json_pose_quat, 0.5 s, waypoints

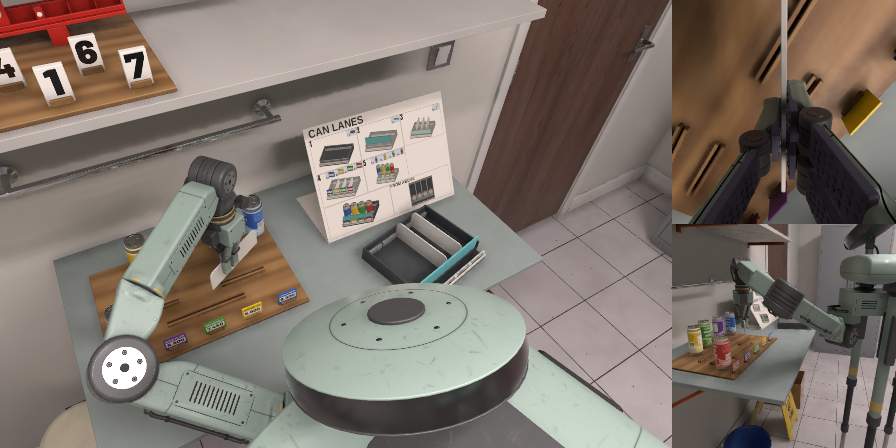R 644 -87 110, 0 0 -100, -96 -27 -1, 2. Base. Camera 20 252 948, 47 -51 -72, -71 -71 4
{"arm": {"position": [0.644, -0.087, 0.110], "rotation": [0.003, -0.798, 0.602, -0.001], "gripper": 0.002}, "base": [0.000, 0.000, 0.000]}

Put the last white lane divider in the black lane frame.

{"arm": {"position": [0.544, -0.233, 0.106], "rotation": [-0.004, -0.937, 0.349, -0.001], "gripper": 0.000}}
